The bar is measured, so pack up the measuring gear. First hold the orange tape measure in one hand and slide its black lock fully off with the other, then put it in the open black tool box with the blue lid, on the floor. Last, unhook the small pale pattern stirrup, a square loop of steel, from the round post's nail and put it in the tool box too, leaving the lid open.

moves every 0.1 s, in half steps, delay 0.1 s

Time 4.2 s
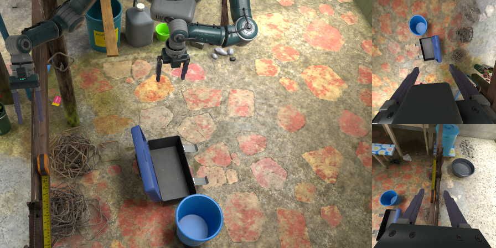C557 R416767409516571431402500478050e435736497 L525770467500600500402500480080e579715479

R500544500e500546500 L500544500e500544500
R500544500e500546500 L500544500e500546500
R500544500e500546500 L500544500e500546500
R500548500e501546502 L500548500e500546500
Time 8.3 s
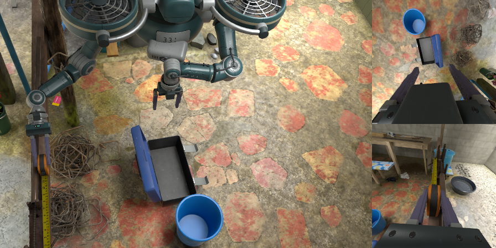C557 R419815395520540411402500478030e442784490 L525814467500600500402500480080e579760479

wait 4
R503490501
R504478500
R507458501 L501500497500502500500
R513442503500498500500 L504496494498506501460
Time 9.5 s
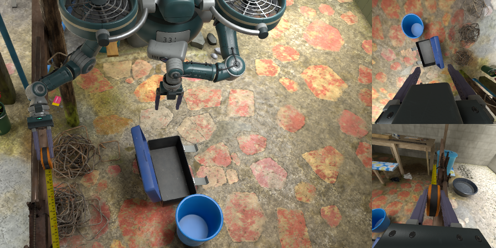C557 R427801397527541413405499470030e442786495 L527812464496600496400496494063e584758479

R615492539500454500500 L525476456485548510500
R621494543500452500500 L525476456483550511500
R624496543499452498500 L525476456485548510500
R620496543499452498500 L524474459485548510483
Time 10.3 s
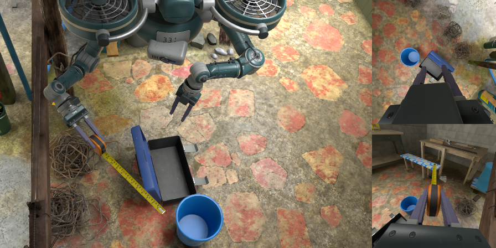C557 R472799414573541445440500420030e447789497 L536802448475596484419489558034e601751485

R614494546499452498500 L519478480483556511500
R616494550500450500500 L519476480481558512500
R616494550500452500500 L521476479481556512500
R612494547500452500500 L520476481483554511500
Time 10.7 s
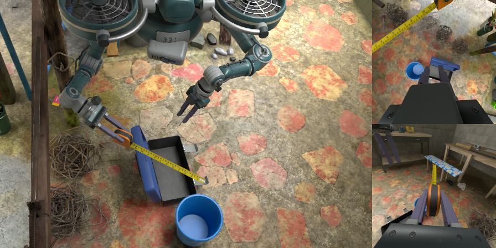C557 R495798423587541471469500405030e451789492 L540798444462591485447492584023e606750489

R612494547499452498500 L516478483485550510500
R613494549499452498500 L515480486487544509500
R608494547499454498500 L511488490489528505500
R594494541500460500500 L504494496495516503500
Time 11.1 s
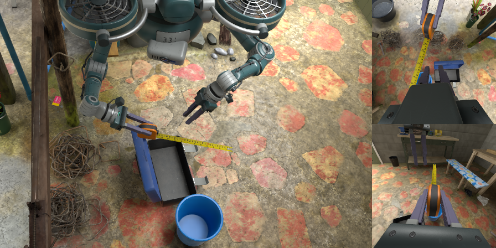C557 R517797432591541500500500400030e459787484 L543794441452587490476498597023e608750490

R569496531500470500500
R546496520500480500500
R522498509
R508498503
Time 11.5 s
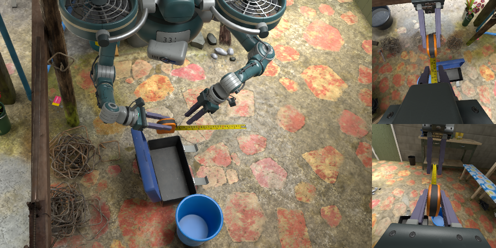C557 R530797438589541518520500402030e464785480 L544793441451587490480500598023e607750490

hold
hold
hold
L495508498
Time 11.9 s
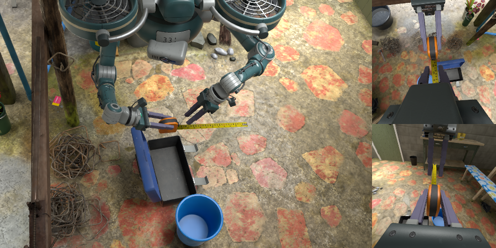C557 R530797438589541518520500402030e464786480 L544793441451587490480500598023e607750490

L487518497
L479532495498500501500
L475536495
L475530495
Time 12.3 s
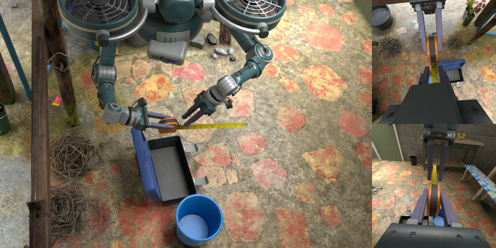C557 R530797438589541518520500402030e464786480 L540798440451586490480500598023e605752489

L476520496
L482510495
L487504497
hold
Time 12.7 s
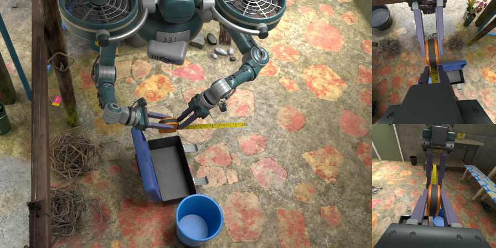C557 R530797438589541518520500402030e464786480 L537801439451586490480500598023e603754487

L497500499
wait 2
L503500501
L507500501500500500477
L509500500
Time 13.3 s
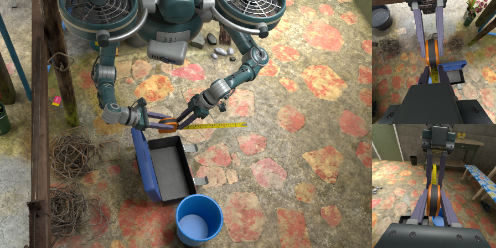C557 R530797438589541518520500402030e464785480 L537801439451586490480500598023e603754487

hold
hold
L500500500
hold
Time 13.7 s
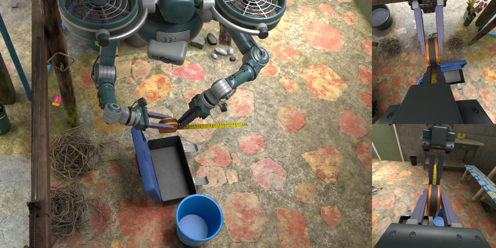C557 R530797438589541518520500402030e464786480 L537801439451586490480500598011e603754487

hold
L500496500e504492500
L500494500
L502490499
L500488500
R499500498500498500500 L500486500
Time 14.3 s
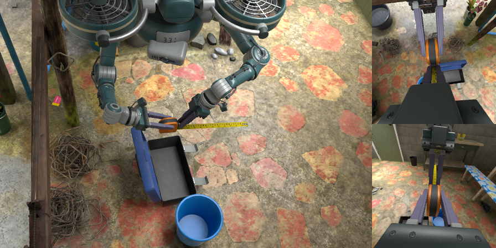C557 R530797438590541518520500402030e464786480 L537800439451587490480500598011e604753487

L500486500
L502490499
L500494500498502501535
R498504501 L500496500
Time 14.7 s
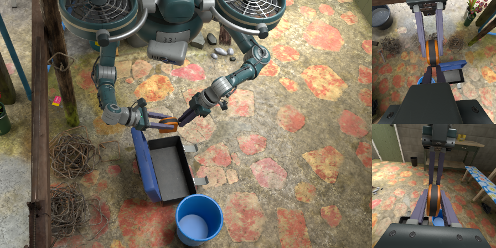C557 R530796438590540519520500402030e465785479 L538799439451587489480500598011e604752487

hold
hold
hold
hold
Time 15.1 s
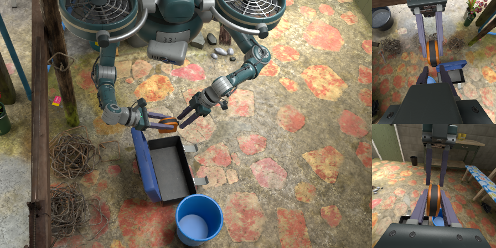C557 R530797438589541519520500402030e464786479 L538798439451586489480501598037e604752487

hold
hold
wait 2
L500506500500500500460
L500512500500500500460
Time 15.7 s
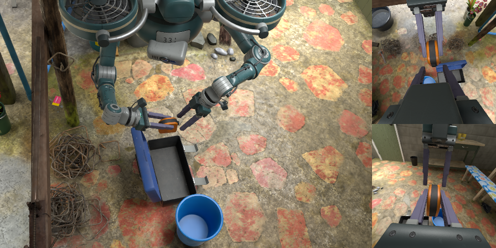C557 R530797438589541519520500402030e464785479 L538798439451586489480501598046e604752487

L500512500500500500460
L500504500500500500460
L500498500
L500494500
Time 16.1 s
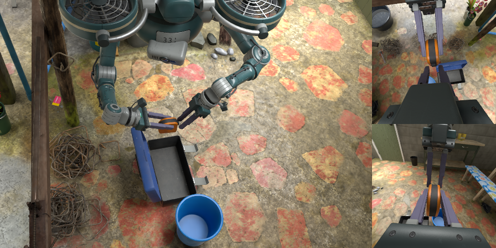C557 R530797438589541519520500402030e464786479 L538800439451586489480501598014e604753487

L500492500
L500490500
L499488498
L499486498
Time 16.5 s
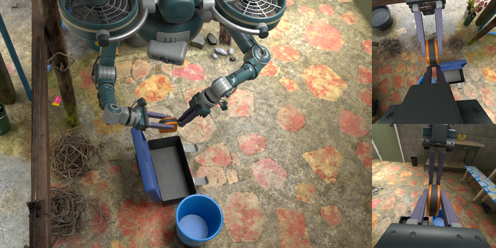C557 R530796438590540519521500402030e465785479 L538799439451587489480501598011e604752487

hold
L500488500
hold
hold
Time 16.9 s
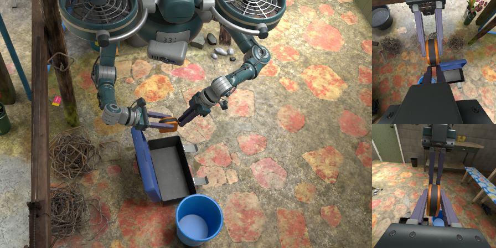C557 R530795438590539519521499402030e465785479 L538798439452587489480501598011e604752487

hold
L499492498499500503535
hold
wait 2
R502502499 L504502503
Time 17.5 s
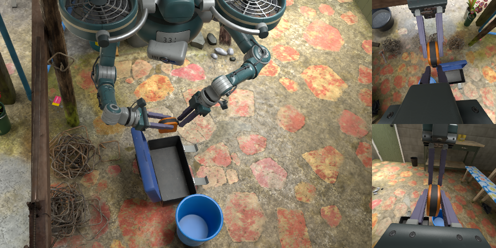C557 R530797438589541519520500402030e465786479 L537797439451586489480502598026e604751487

hold
hold
hold
L497506499
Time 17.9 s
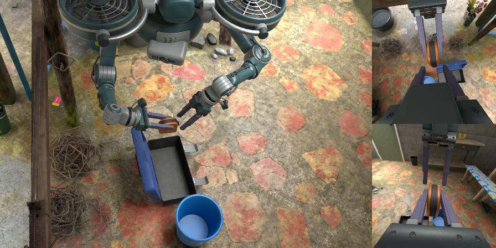C557 R530797438589541519520500402030e465785479 L538797439451586489480501598046e604752487

L490512498
L480520496
L471528495
L470530493
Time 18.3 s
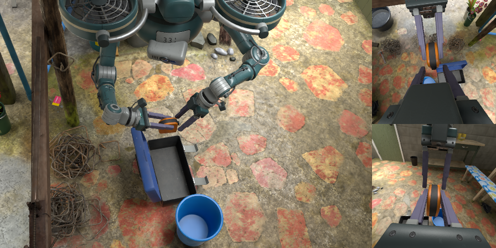C557 R530797438589541519520500402030e465785479 L534801439451586489480501598046e601753486

L475526495
L487516495
L493506499
hold
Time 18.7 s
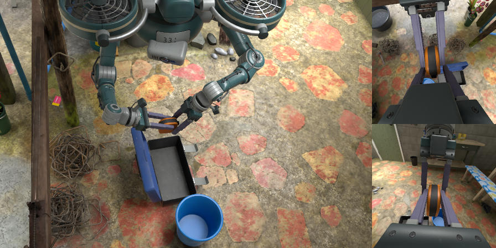C557 R530797438589541519520500402030e465785479 L531804438451586489480501598046e599755485

L500500500
L502500499500500500460
L502500499500500500460
L500500500500500500460
L500500500500500500460
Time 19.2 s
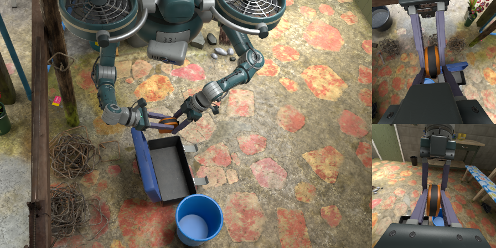C557 R530797438589541519520500402030e465785479 L531804438451586489480501598032e599755485

hold
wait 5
R500500500500502500518
hold
hold
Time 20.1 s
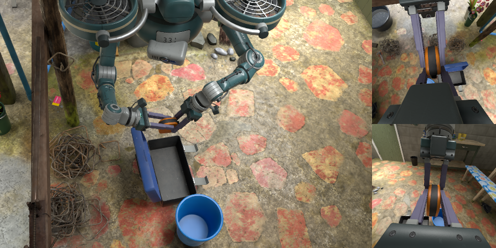C557 R530797438589541518520500402030e464786480 L531804438451586489481501598030e599755485

R501498497500500500500
hold
hold
L500500500
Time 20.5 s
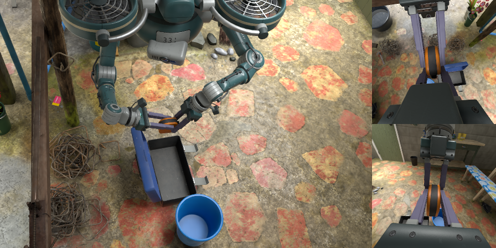C557 R530797438589541519520500402030e465785479 L531804438451586489480501598030e599755485

R500500500
hold
hold
L502502499
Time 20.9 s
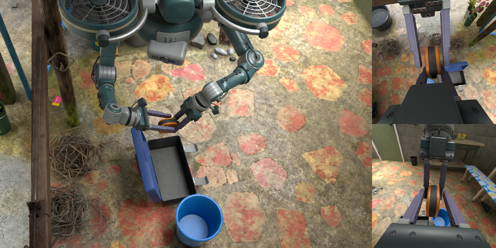C557 R530797438589541518520500402048e465786479 L531805438451587489480501598030e598755485

L507510501
L515526504501498502500
L526546507501496502500
L531566514500488500500
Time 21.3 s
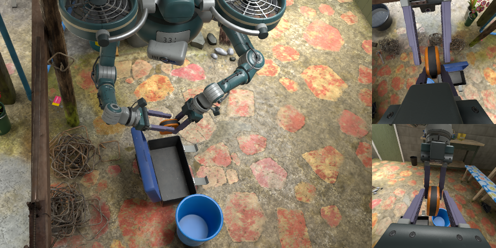C557 R530797438589541518520500402048e465786480 L533809439451586489479501598030e600758487

L532582520500474500500
L528592529500458500500
L527598536500446500500
L525600541500440500500
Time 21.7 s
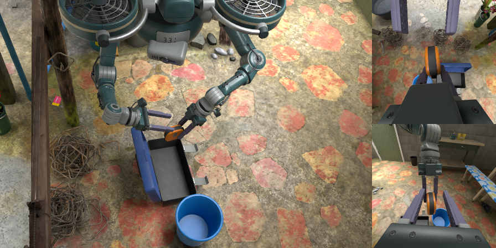C557 R530797438589541518520500402048e465786479 L539827443455586477456501590030e605766496

L523600542500440500500
L522596540498440501500
L524594539498442501500
L526592539498442501500
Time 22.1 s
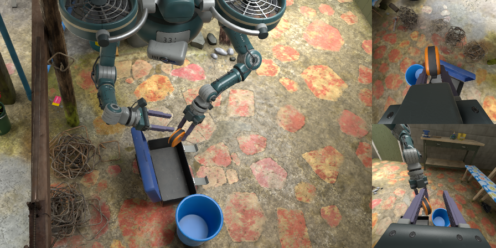C557 R530797438589541518520500402048e465786479 L543844451466586463427501569030e605775506

L528596538500440500500
L528600539500438500500
L529600541500438500500
L530600543499438498500e426542557
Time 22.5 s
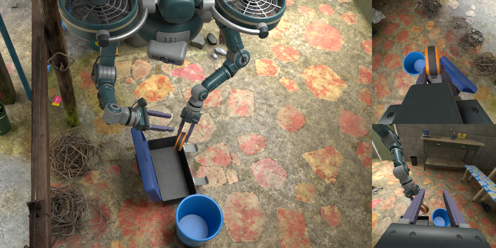C557 R530797438589541518520500402048e465786479 L549865459485586451405500530030e594789523

L529600546499438498500e416536546
L529598546497440499500e407530533
L528594544498440501500e402522515
L523578538500450500500
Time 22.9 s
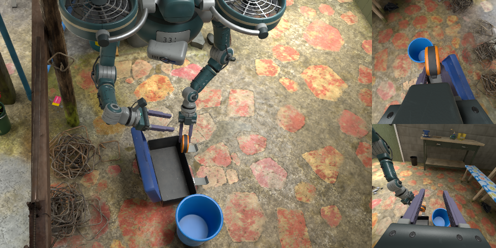C557 R530797438589541518520500402048e465785480 L555885468506586449401500490030e577795529

L515552526500466500500
L507528514500482500500
L505510506500492500500
hold
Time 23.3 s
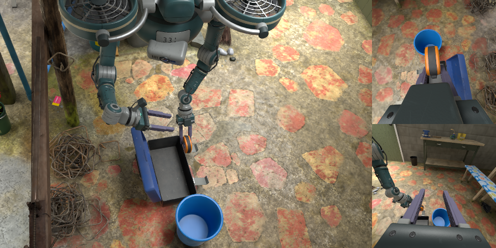C557 R530797438589541518520500402048e465785480 L556893472514586451404500474030e567795527

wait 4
L499498498
hold
hold
R500502500 L499500498
R500506500e504508500 L502506499e500506500
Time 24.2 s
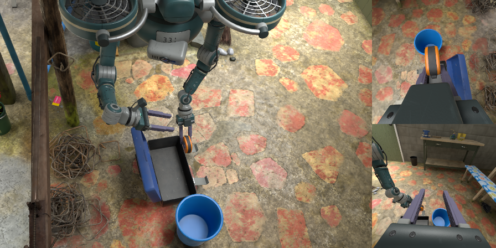C557 R530797438589541518520500402048e465785480 L556892472514586451404500473030e567795527

R500514500e504516500 L500512500e501514502
R500522500e502524499 L500522500e502524504
R500530500e500532500 L500530500e501532502
R500538500e500538500 L500538500e501540502
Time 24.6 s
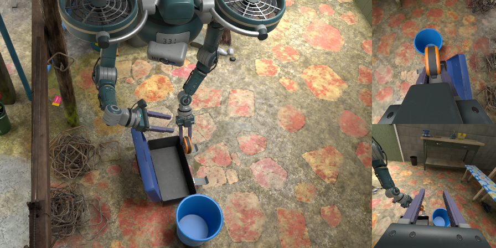C557 R530800438589541518520500402048e465790480 L557896472514586451404500473030e567799527

R500544500e500544500 L500542500e500544500
R500552500e500546500 L500550500e495544494
R500558500e501548502 L499558498e485544483
R500554500e501546502 L499554498e487544487
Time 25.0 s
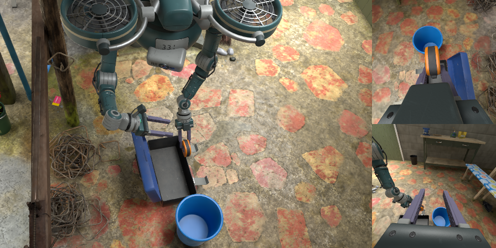C557 R530809438589541518520500402048e465798480 L557905472514586451404500473030e566808525

R500548500e500546500 L500548500e496544496
R499544498e499544498 L501544502e502546504
R499544498e499546498 L503544501e502546504
R500542500e499546498 L500542500e503546505
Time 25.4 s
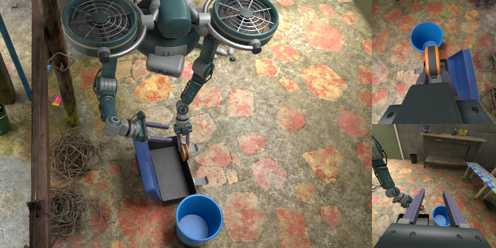C557 R530818438589541518520500402048e465805480 L556913472514586451404500473030e565814524

R500544500e500544500 L499542498e501546502
R500544500e500544500 L500542500e504546503
R500546500e500546500 L500546500e499546498
R502544499e500546500 L500544500e501546502
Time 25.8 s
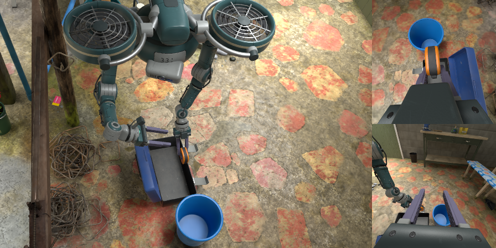C557 R530828438589541518520500402048e465816480 L557923472514586451404500473030e566825525

R502544499e502544499 L499544498e501546502
R500546500e500546500 L500546500e500546500
R500546500e500546500 L502546499e500546500
R500544500e500546500 L500544500e501546502
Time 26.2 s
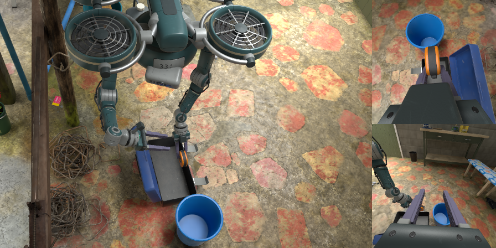C557 R530837438589541518520500402048e465825480 L557932472514586451404500473030e565834524

R500542500e499544498 L500542500e502546504
R500542500e500544500 L500542500e502546504
R500548500e500544500 L500546500e497544499
R500548500e500546500 L500546500e499546498
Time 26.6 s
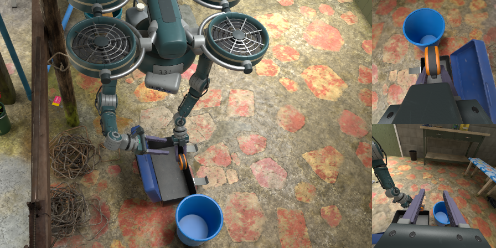C557 R530845438589541518520500402048e465834480 L557941472514586451404500473030e565843525

R500546500e500546500 L499544498e501546502
R500544500e500546500 L501544497e501546502
R499544498e502546499 L500544500e502546504
R500546500e500546500 L500546500e500546500
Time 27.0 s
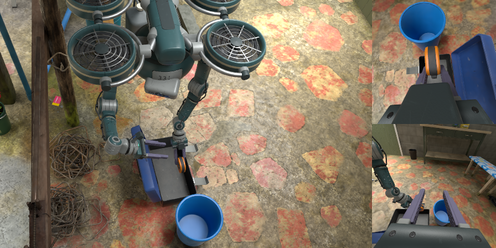C557 R530854438589541518520500402048e465843480 L557950472514586451404500473030e565852525

R500546500e500546500 L500546500e500546500
R500548500e500546500 L500546500e500546500
R499546498e500546500 L500544500e501546502
R502544499e499544498 L500544500e501546502
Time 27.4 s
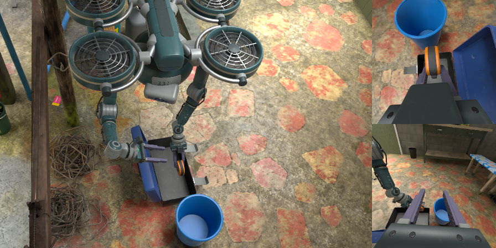C557 R530864438589541518520500402048e465852480 L556959472514586451404500473030e565861525

R502546499e500546500 L500546500e500546500
R500546500e500546500 L500546500e501546502
R500544500e500546500 L500544500e504546503
R500544500e500546500 L500542500e504546503
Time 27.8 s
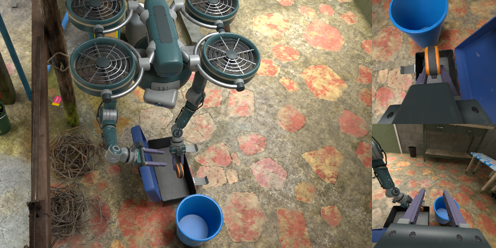C557 R530872438589541518520500402048e465861480 L556968472514586451404500473030e565870525

R500544500e500544500 L500542500e501544502
R500542500e500544500 L500542500e502544504
R500540500e499544498 L499540498e505546506
R500534500e501544497 L500534500e512548514
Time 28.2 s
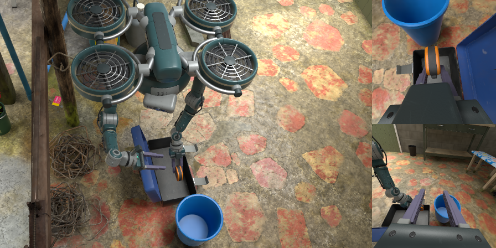C557 R530881438589541518520500402048e465869480 L556976472514586451404500473030e566878525

R500528500e501538497 L500526500e512540516
R500520500e501526497 L503520501e510528511
R500512500e499512498 L502510499e504514503
hold
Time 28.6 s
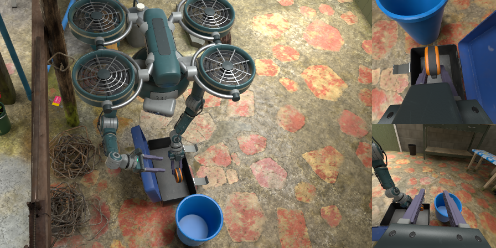C557 R530886438589541518520500402048e465875480 L557981472514586451404500473030e568885527

hold
hold
hold
R500504500 L500502500
R500510500e500510500 L499510498e500510500
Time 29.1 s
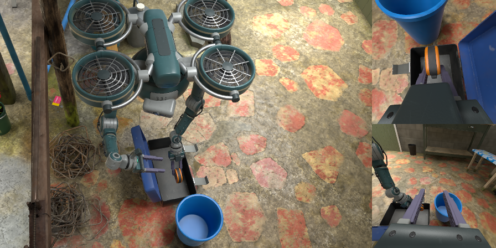C557 R530886438589541518520500402048e465875480 L557981472514586451404500473030e568884527

R500522500e500522500 L499520498e501522502
R500534500e500536500 L499534498e502536504
R502546499e500544500 L501544502e497544499
R502556499e501548502 L500556500e488546488
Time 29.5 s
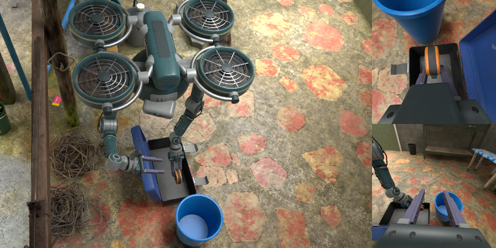C557 R530891438589541518520500402048e465881480 L557986472514586451404500473030e567890527

R500558500e501548502 L500558500e485544483
R500552500e501546502 L499552498e490544489
R499544498e500546500 L500544500e501546502
R500544500e499544498 L500542500e503546505
